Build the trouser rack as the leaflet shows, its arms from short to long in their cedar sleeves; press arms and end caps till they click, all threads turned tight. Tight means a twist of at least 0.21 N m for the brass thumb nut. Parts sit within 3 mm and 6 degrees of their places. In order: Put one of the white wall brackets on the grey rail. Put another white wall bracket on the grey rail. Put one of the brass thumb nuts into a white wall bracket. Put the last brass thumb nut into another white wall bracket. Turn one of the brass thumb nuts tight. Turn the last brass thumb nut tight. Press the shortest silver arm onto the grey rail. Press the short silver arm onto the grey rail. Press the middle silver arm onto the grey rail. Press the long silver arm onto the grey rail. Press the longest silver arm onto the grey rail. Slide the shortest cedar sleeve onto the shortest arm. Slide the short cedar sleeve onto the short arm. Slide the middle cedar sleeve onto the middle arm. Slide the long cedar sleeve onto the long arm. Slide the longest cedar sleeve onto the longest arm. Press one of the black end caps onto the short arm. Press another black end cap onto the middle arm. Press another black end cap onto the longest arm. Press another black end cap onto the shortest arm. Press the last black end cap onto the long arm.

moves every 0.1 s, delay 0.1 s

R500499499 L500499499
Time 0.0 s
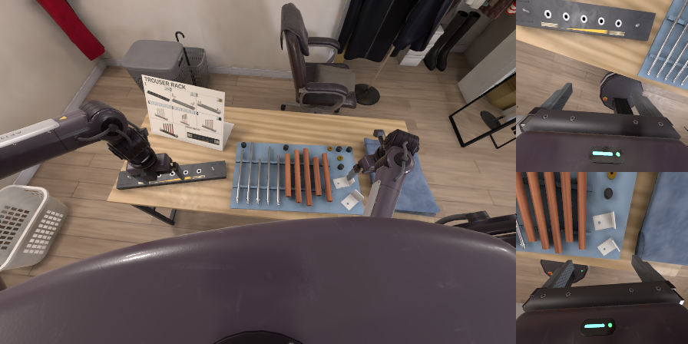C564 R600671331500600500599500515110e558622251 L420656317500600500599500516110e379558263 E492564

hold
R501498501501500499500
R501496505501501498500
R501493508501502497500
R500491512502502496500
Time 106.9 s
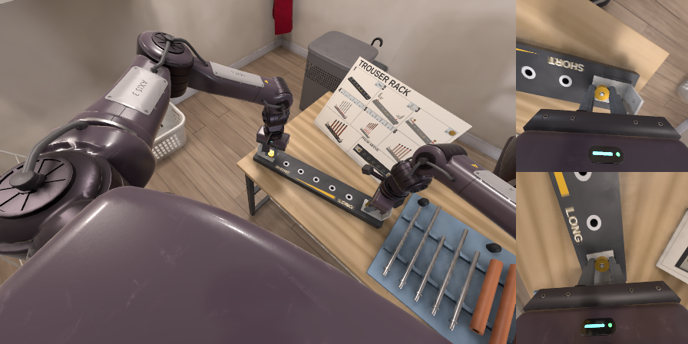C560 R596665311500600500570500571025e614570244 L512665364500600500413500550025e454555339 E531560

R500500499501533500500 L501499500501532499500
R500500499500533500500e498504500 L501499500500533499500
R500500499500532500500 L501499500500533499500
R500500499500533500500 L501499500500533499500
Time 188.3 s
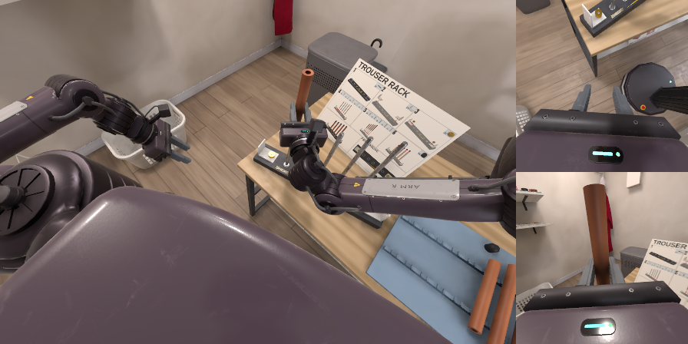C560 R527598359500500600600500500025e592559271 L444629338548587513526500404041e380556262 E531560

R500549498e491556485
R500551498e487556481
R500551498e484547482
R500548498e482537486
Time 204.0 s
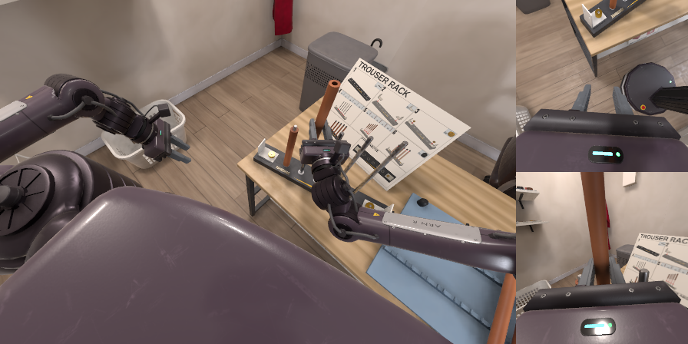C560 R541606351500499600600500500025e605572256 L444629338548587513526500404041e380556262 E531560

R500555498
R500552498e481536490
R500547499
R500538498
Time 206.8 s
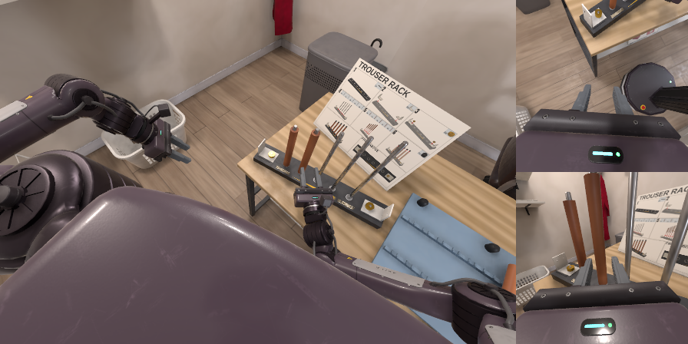C560 R543644334500506600600500500036e597600238 L444629338548587513526499403041e380556262 E531560

R533504456487498500500e539471466
R541505459486498500500e540462462
R546506462486498500500e535460452
R548507465486498500500
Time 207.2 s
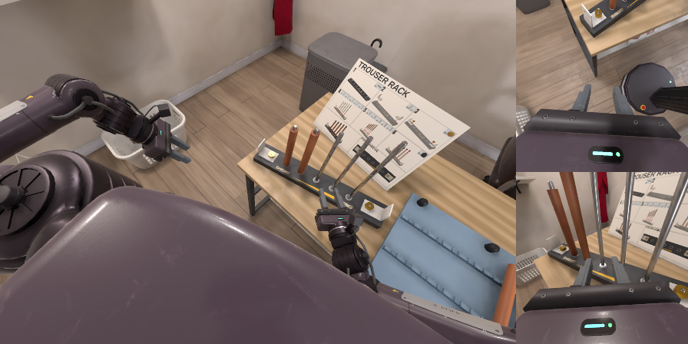C560 R561646314497528596600500503036e617585217 L444629338548587513526499403041e380556263 E531560

R549507468486498500500
R551507469486500500500
R553508468486503500500
R554508467487505500500
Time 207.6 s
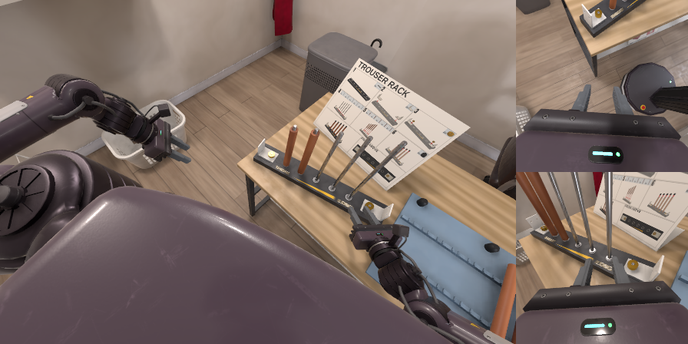C560 R584650300498548588600500503036e624567197 L444629339548587513526500403041e380556263 E531560

R556507467487507500500
R556507466486508501500
R556507465486508501500
R556506464487509502500
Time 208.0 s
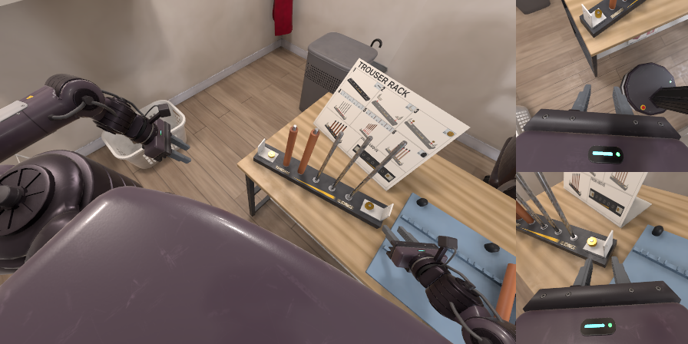C560 R609653286507565576600500491036e621556180 L444629339548587513526500403041e380556263 E531560

R555506464487510502500
R554505462487510502500
R553504461487510503500
R553503460487511503500
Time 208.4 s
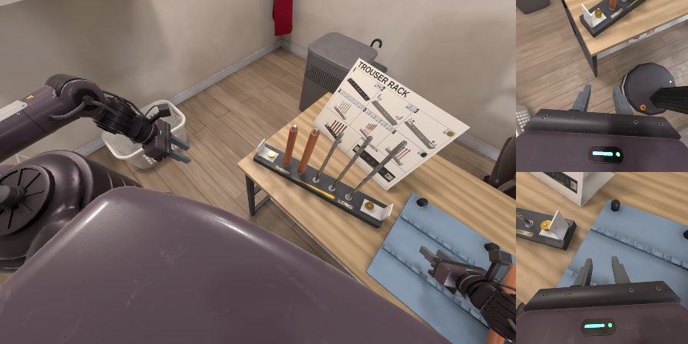C560 R633655270515579560597500476036e617550171 L444629339548587513526500404041e380556263 E531560

R551503459488511504500
R550502458488511504500e496499495
R549501457488512505500e499501499
R547500456488512505500e501501503
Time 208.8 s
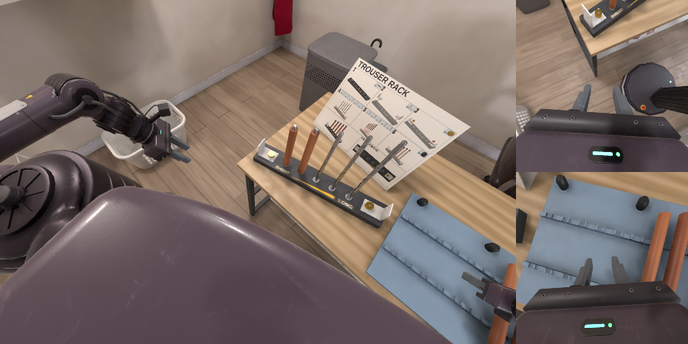C560 R656656252518589542591501459036e616549169 L444628339548587513526500404041e380556263 E531560

R546499455489512505500e504501507
R544499454489512506500e506502511
R542498454489511507500e509504515
R537498458490510507500
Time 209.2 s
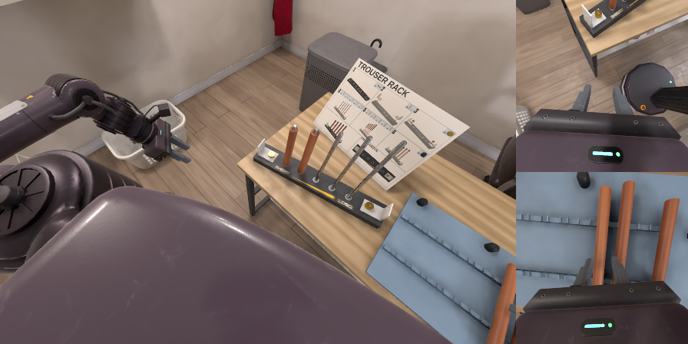C560 R676656232515596523583501444036e618550173 L444629339548587513526500404041e380556263 E531560

R532498462491509506500
R526499465492507506500
R522499469492505506500e512505529
R517501475493503505500
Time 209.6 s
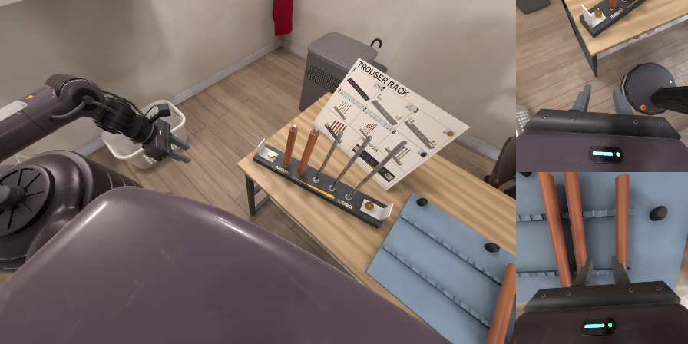C560 R687656218508599511576501435036e621552180 L443629339548587513526500404041e379556263 E531560

R514501480494502505500
R507505485494501505500
R503504493495500503500
R501502497
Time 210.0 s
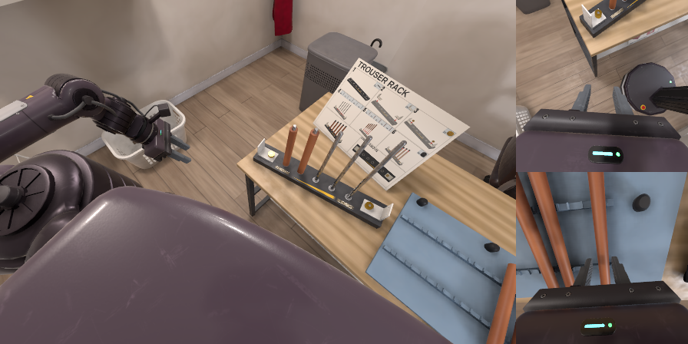C560 R693657211500600502575501433036e625556194 L443629339548587513526500404041e379556263 E531560

hold
R499499499
hold
hold
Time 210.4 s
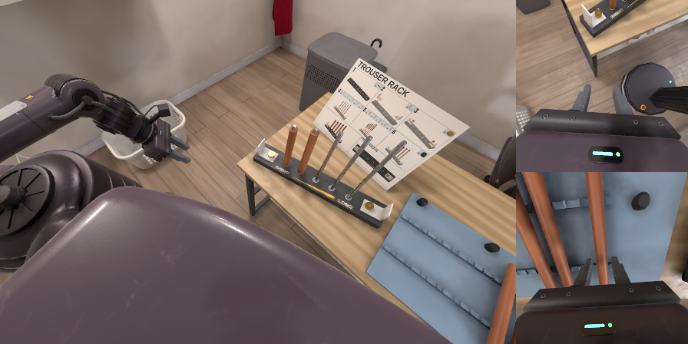C560 R693658210500600500575500433036e626557197 L443629339548587513526500404041e379556263 E531560

hold
R498499500
R498499501
hold
hold
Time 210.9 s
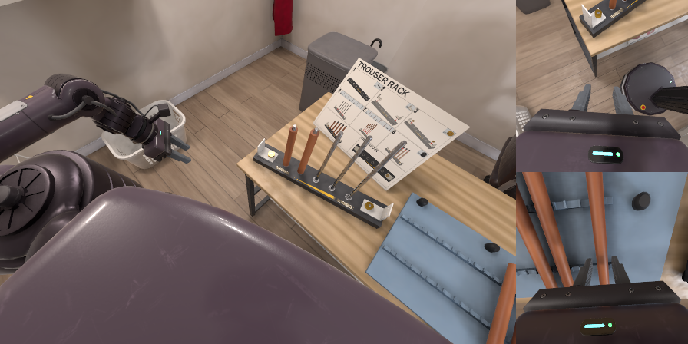C560 R693658211500600500575500433036e626557197 L443629339548587513526500403041e379556263 E531560

hold
R498505498
R497512497
R498520498
R499524499
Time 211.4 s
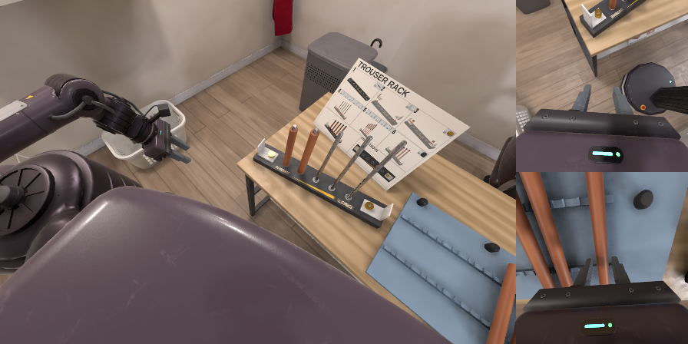C560 R693662210500600500575500433036e625560199 L443629339548587513526500404041e379556263 E531560

R499521500
R499513500
R499505500
hold
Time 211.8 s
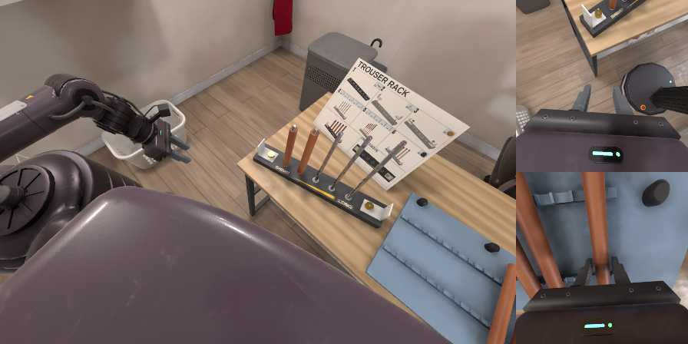C560 R692670210500600500575500433036e625565203 L443629339548587513526500404041e379556263 E531560

hold
R499499499500500500465
hold
hold
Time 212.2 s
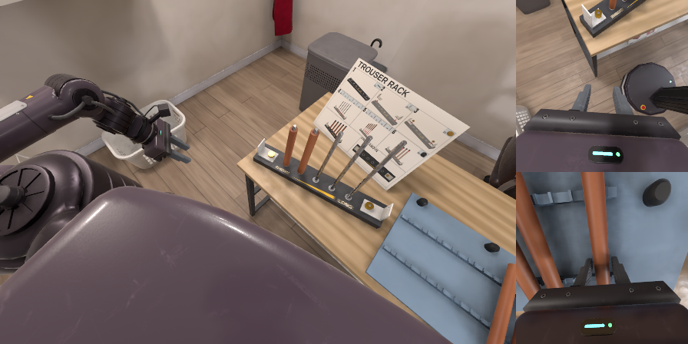C560 R693670210500600500575500433036e625565203 L443629339548587513526500404041e379556263 E531560

hold
hold
hold
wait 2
R499492500
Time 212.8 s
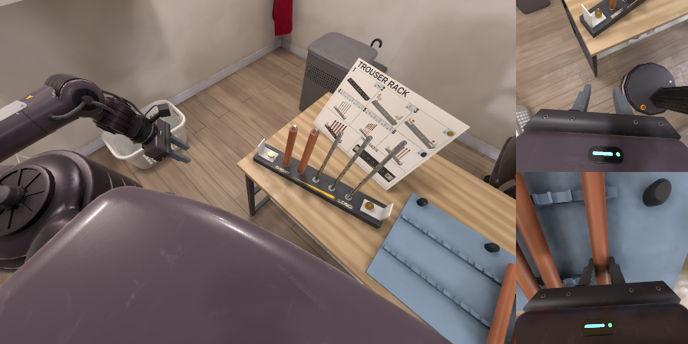C560 R692670210500600500575500433025e625565203 L443629339548587513526500404041e379556263 E531560

R499484500
R499475500501500499500
R499469502502500498500
R499465508504499496500
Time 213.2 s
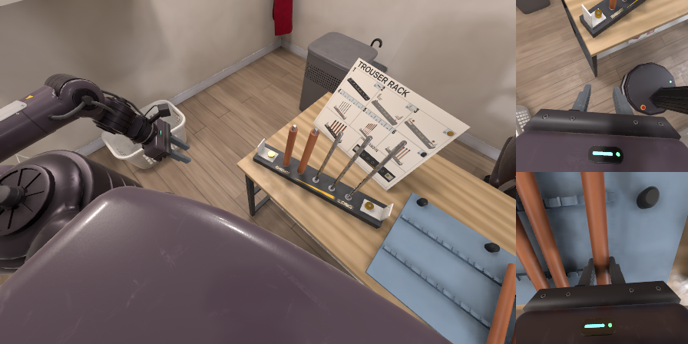C560 R693660210502600502575500433025e625558195 L443629338548587513526500404041e379556263 E531560

R499464516507497494500
R499462527510495492500
R497459536511494491500
R495458544512493491500
